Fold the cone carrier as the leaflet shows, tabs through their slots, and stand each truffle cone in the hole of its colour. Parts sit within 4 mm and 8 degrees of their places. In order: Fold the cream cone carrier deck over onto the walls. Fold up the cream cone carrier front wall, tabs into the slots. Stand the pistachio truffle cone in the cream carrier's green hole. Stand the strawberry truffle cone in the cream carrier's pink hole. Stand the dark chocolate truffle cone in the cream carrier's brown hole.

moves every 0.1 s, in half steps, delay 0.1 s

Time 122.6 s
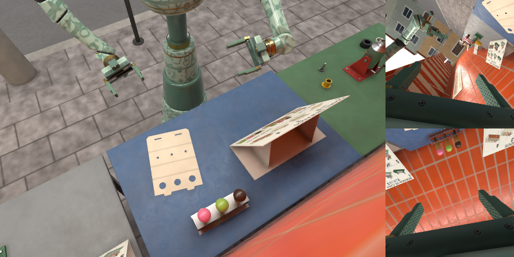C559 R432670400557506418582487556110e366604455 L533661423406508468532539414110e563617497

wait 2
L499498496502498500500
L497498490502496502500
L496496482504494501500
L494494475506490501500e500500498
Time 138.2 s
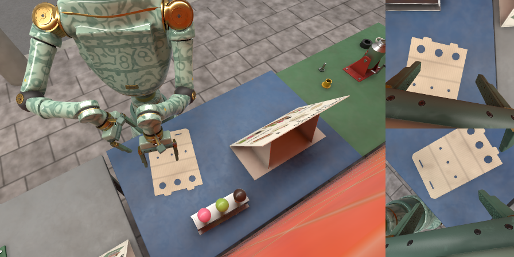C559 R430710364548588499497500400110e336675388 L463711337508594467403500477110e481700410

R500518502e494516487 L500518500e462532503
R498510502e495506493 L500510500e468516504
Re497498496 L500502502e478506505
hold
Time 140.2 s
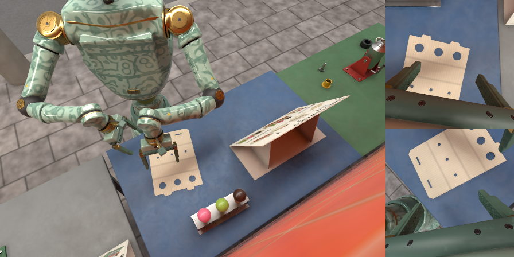C559 R430714365548588499497500400110e335677385 L463714337508594466403500477110e514684396

R516526512501492492500 L502518486502500500500
R528550524502484484474 L504534471502500502483
R536562529501482478500 L505544461502500502500
R539566533503480475481 L504548457502502502486
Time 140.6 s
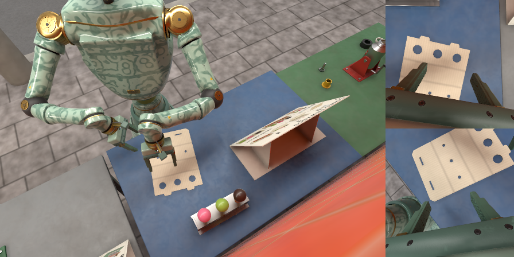C559 R433719367553585502503501400073e336682389 L463718334508594468403500477086e512685396

R539568533503478475500 L506550457
R537568533503480475492 L506550455502500502487
R532560528501484482500 L506550455
R523548519500490488500 L504548457500500502491
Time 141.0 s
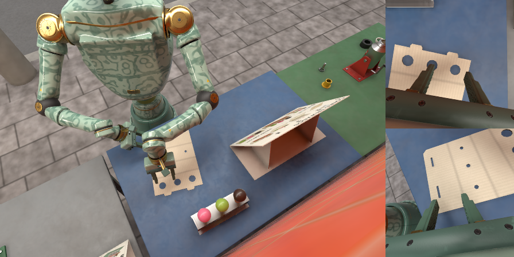C559 R442734374566574513518501402046e340694397 L464729324507595470403500477059e507686395

R516538510 L503542463
R509530505500498498500 L504532469500502500500
R505520503 L501518482
L501506494500500500500
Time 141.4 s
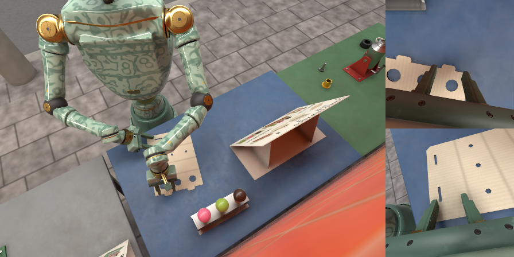C559 R445742376570569516523499403046e343698401 L465738316506596471403500478050e501685392

hold
L500500498
hold
L500502498500500500497
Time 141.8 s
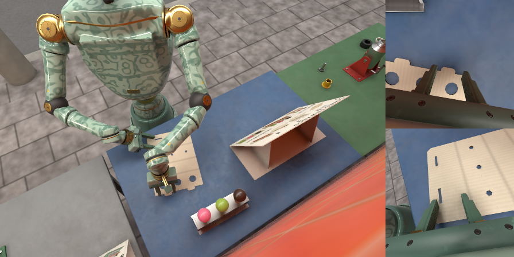C559 R446742376571568517523499403046e344698401 L465739315507596471403500478050e501685392

L505514491
L508528487500500500495
L505528489
L502520498
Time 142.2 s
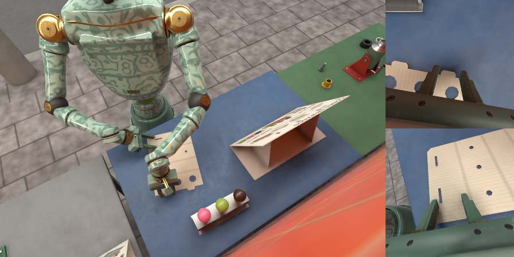C559 R446742376571568517523499403046e344698401 L466743314507596472403500478042e499685391

L500510502
L499504504
L499504506
hold
